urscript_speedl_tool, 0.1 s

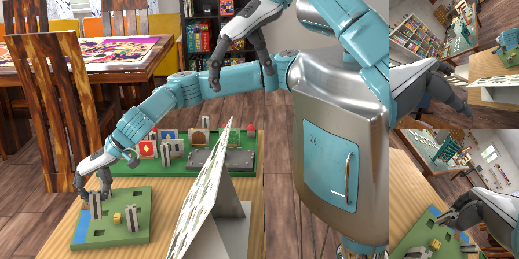R -298 602 1020, -12 99 9, -99 -11 -5, 20, tips 15 29 124, 21 64 125, 4 65 125. L 67 260 828, 0 100 0, 90 0 44, 96, tips 15 12 123, 21 -106 124, 4 -106 125. Base. Camera 734, -3 40 92, 100 8 0

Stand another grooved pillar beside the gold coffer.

speedl(in_tool([0.027, -0.008, 0.081, -0.03, 0.00, 0.05]), a=5) # right
rq_move(241) # right
set_thumb([0.000, 0.000, 0.000]) # right
set_index([0.000, 0.000, 0.000]) # right
set_middle([0.000, 0.000, 0.000]) # right
speedl(in_tool([0.000, 0.000, 0.000, 0.00, 0.00, 0.00]), a=5) # left
rq_move(0) # left
set_thumb([0.000, 0.000, 0.000]) # left
set_index([0.000, 0.000, 0.000]) # left
set_middle([0.000, 0.000, 0.000]) # left
set_base([0.000, 0.000, 0.00])
